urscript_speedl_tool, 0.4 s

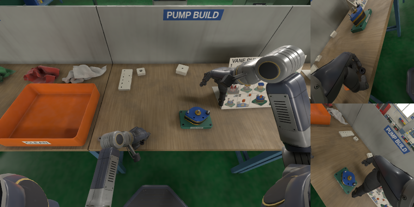R 220 405 356, 0 100 0, -39 0 92, 95, tips 15 -8 124, 23 102 125, 6 102 125, -10 40 66, -21 39 59. L -71 710 271, 0 100 0, -71 0 -71, 17, tips 17 -24 106, 17 -69 107, 6 -44 74, -10 -40 66, -21 -39 59. Base. Head 0 53. Camera 706, 0 80 60, 100 0 0

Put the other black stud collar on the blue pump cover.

speedl(in_tool([0.000, 0.000, 0.000, 0.00, 0.00, 0.00]), a=5) # right
rq_move(2) # right
set_thumb([0.000, 0.000, 0.000]) # right
set_index([0.000, 0.000, 0.000]) # right
set_middle([0.000, 0.000, 0.000]) # right
set_ring([0.000, 0.000, 0.000]) # right
set_little([0.000, 0.000, 0.000]) # right
speedl(in_tool([-0.001, -0.001, 0.000, 0.00, 0.00, 0.00]), a=5) # left
rq_move(232) # left
set_thumb([0.000, -0.012, -0.001]) # left
set_index([0.001, 0.021, 0.000]) # left
set_middle([0.000, 0.000, 0.000]) # left
set_ring([0.000, 0.000, 0.000]) # left
set_little([0.000, 0.000, 0.000]) # left
set_base([0.000, 0.000, 0.000])
set_head([0.00, 0.00])
